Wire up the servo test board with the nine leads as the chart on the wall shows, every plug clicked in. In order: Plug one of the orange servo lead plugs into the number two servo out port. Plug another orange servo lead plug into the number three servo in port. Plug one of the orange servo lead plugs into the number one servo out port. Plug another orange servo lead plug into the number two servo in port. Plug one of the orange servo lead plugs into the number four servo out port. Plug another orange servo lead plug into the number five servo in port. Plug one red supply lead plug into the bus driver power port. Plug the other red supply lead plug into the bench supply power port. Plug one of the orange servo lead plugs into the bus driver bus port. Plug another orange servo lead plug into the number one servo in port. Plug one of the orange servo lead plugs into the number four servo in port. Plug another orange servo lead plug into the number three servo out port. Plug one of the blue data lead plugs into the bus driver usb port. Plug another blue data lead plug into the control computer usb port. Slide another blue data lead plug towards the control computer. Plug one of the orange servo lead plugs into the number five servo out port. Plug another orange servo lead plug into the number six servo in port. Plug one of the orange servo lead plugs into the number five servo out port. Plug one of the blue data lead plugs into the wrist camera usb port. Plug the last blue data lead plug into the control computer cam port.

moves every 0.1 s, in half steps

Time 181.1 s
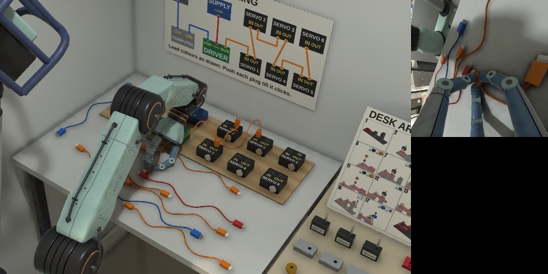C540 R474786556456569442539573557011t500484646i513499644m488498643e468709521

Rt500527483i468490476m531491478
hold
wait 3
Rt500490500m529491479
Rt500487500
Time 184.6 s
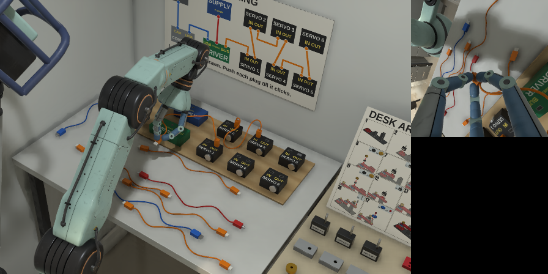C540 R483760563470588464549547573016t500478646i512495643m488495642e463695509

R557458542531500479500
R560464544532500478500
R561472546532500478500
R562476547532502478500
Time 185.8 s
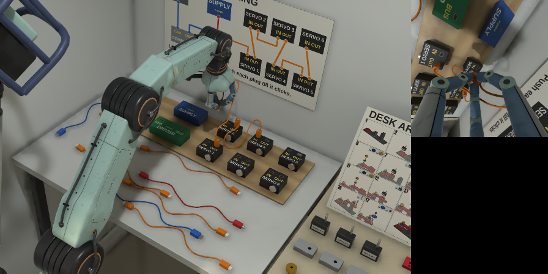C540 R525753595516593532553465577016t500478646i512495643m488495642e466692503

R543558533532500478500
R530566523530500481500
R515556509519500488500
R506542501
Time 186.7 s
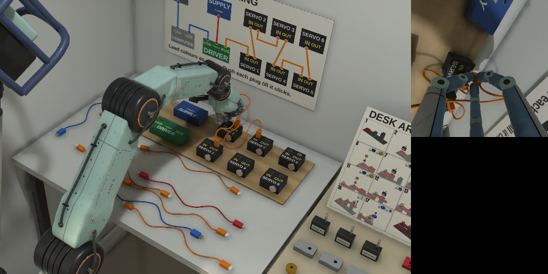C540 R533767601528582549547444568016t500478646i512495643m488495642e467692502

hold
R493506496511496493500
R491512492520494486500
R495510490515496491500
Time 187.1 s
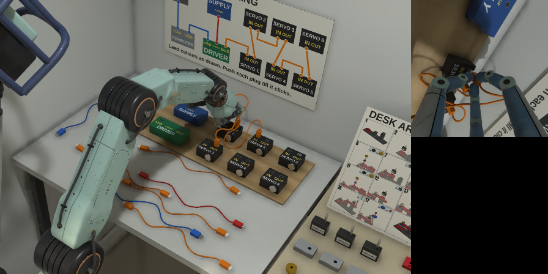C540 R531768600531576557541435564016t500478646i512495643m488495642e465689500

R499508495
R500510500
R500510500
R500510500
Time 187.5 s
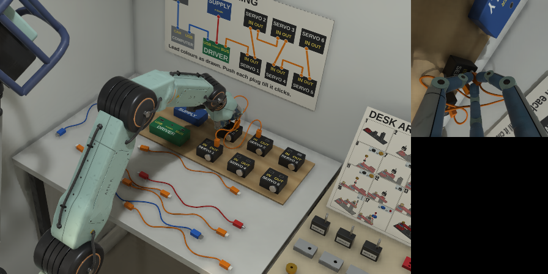C540 R531770599531575558541434563016t500478646i512495643m489495642e465689499

R500510500
R500510500
hold
hold
R499514502
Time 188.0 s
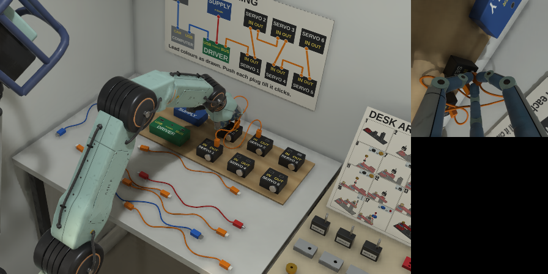C540 R531770599531575558541434563016t500478646i512495643m489495642e465689499

R499520502
R499524502
R501526503
R501526503
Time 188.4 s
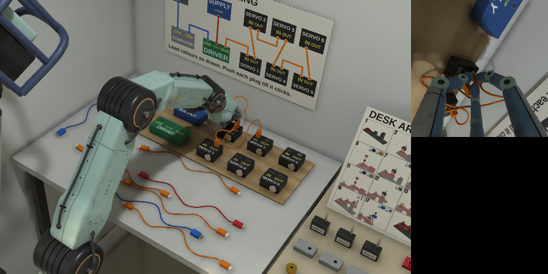C540 R531770599532575559540433563015t500478646i512496643m489496642e465689499

hold
hold
hold
R501504503
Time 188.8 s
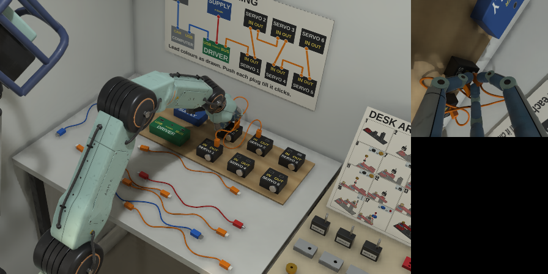C540 R531771599532575558540434563015t500478646i512496643m489497642e465689499

R501488503
R501480503
R499476502500500500500
R500484500
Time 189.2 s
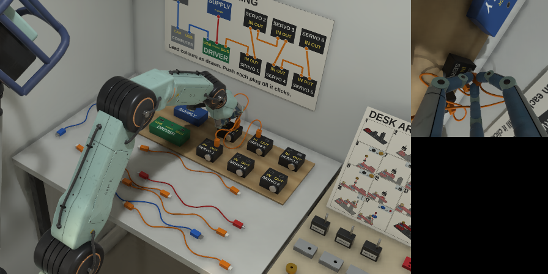C540 R531767599531575558541435564016t500478646i512495643m488496642e464689499

hold
hold
hold
R499508502
R499514502501500498500
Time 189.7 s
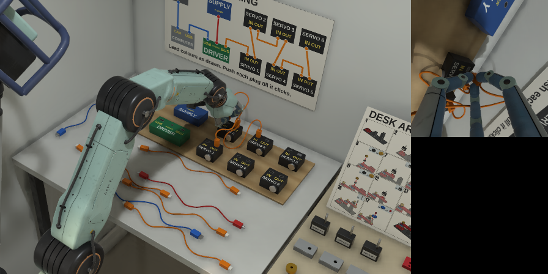C540 R531767599531576558541435564016t500478646i512495643m488496642e464689499

R500512500
R500508500
R500510500
R500512500
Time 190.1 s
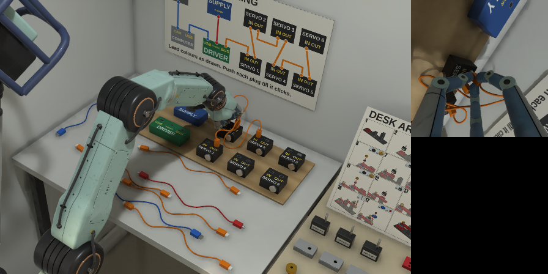C540 R531770600532575558540434563016t500478646i512495643m488496642e465689499

R500510500
R500510500
R500510500
hold
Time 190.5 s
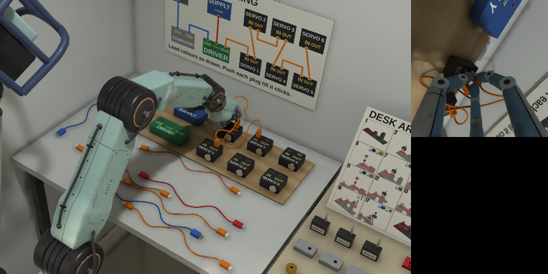C540 R531770599532575558540434563015t500478646i512495643m488496642e465689499

hold
R502514501
R502520501
R500524500
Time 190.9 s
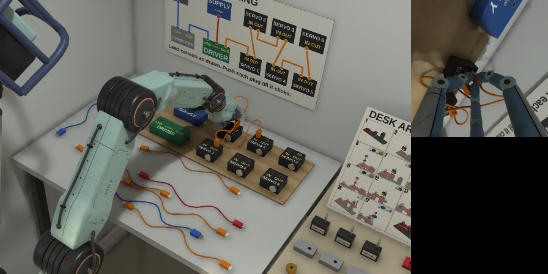C540 R531770599532574558540433563015t500478646i512495643m489496642e465689499

R499526502
R501526503
hold
hold
R502528504
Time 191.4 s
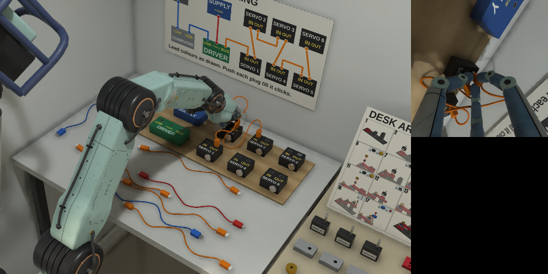C540 R531771599533574559540433563015t500478646i512496643m489497642e465689499

R502532504
R500530504
hold
hold
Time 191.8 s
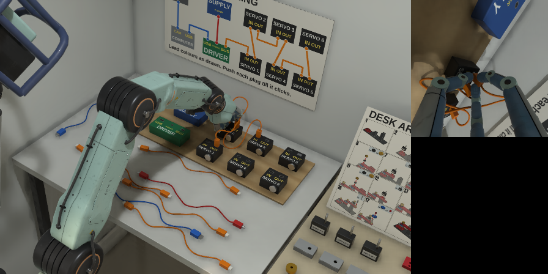C540 R531771599533574559540433563015t500478646i512497643m489498642e465689499

R502506504
R502488504
R501478505
R499474502502500501500
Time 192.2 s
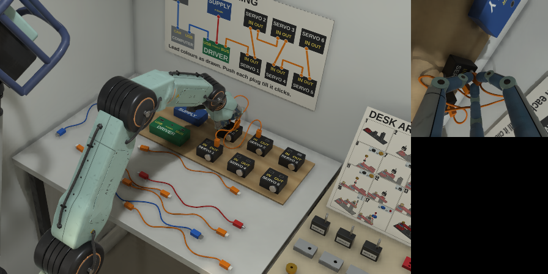C540 R532769600532575558540434563016t500478646i512495643m489496642e465689499

R500484500
hold
hold
hold
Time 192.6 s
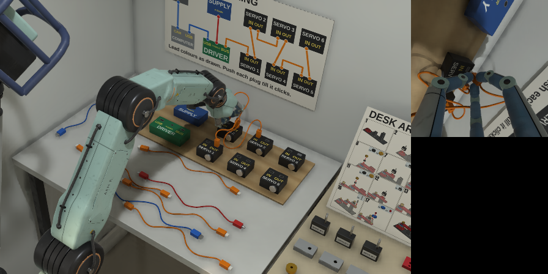C540 R532767600532575558540434563016t500478646i512495643m489496642e464688498

R498506499503498499500
R498512499503496499500
R501512498503496499500
R500510500
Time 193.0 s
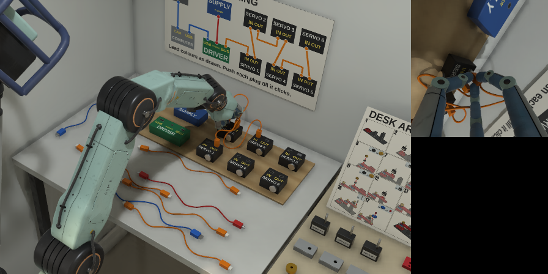C540 R532769599531574560539432563016t500478646i512495643m489496642e465688498

R500510500
R500510500
R500510500
R500510500
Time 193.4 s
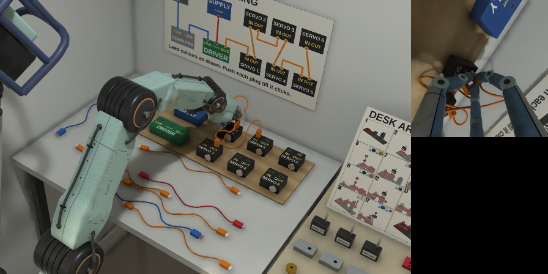C540 R531770599531573561539432562015t500478646i512495643m489496642e465689499

R499510502
hold
hold
R500514500
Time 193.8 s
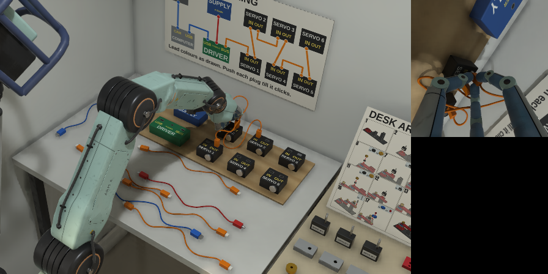C540 R531770599531573561538432562015t500478646i512495643m489496642e465689499

R500520500
R499524502
R501526503
R501526503
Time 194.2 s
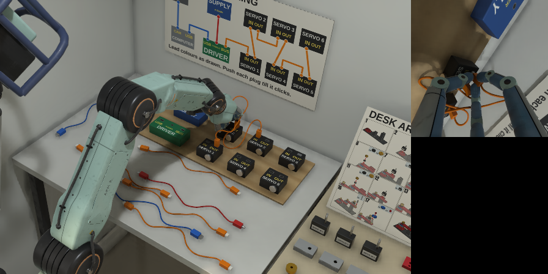C540 R531771599532573561538431562015t500478646i512496643m489497642e465689499

hold
hold
R500516504
R500506504
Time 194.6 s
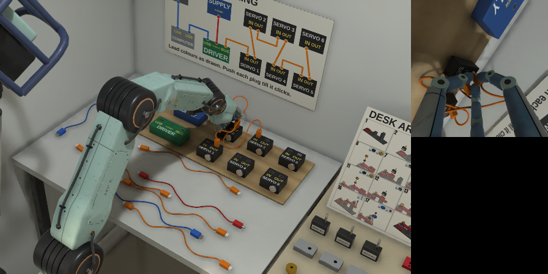C540 R531770599531573561538432562015t500478646i512496643m489497642e465689499

R501500505
R501496503
R499494502
hold
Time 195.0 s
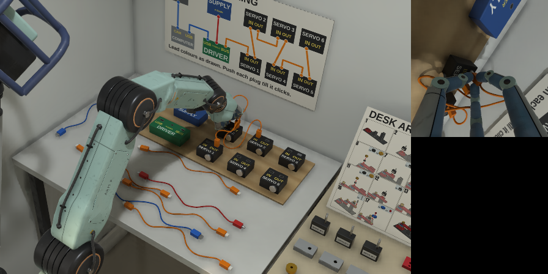C540 R531769599531574560539432563016t500478646i512495643m489496642e465689498

hold
R500498500
hold
hold
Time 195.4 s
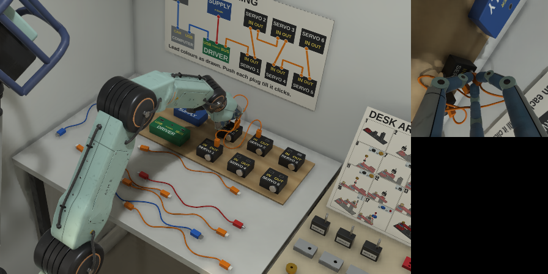C540 R531769599531574560539432563016t500478646i512495643m489496642e465689498

R499500502496510500500
R500500504491518499500
R500500504494514499500
hold
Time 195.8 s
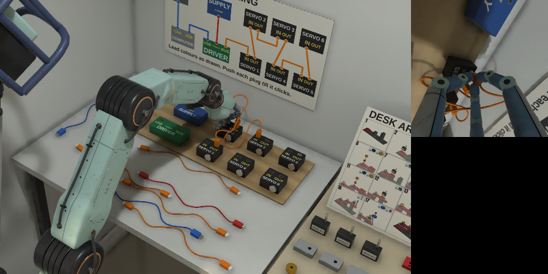C540 R531769600536576554544435562016t500478646i512495643m489496642e464689500

R500502500
R500504500
R500506500
R501506498
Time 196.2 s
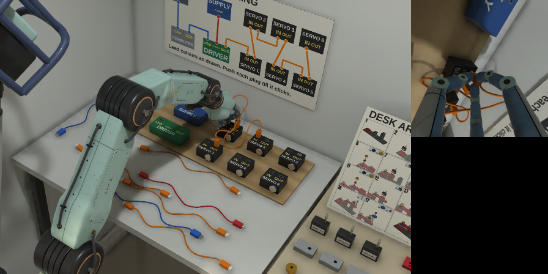C540 R531770600536576554544434561016t500478646i512495643m489496642e464689500

R500506500
hold
hold
R500508500
R500512500
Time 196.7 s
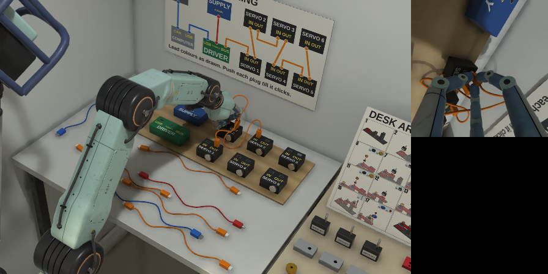C540 R531770600537575555544434561016t500478646i512495643m489496642e464689500

R500516500
R502520501
R502524501
R500526500
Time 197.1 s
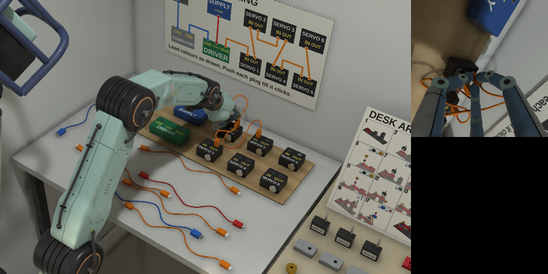C540 R531771600537575555544434561015t500478646i512495643m489497642e464689500

hold
R501522503
hold
hold
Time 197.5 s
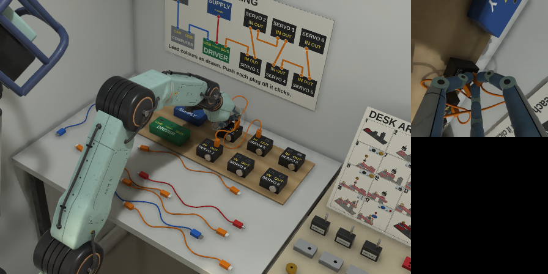C540 R531771600537575555543434561015t500478646i512495643m489497642e464689500

R502516501
R503512502
R503512502
R504512500
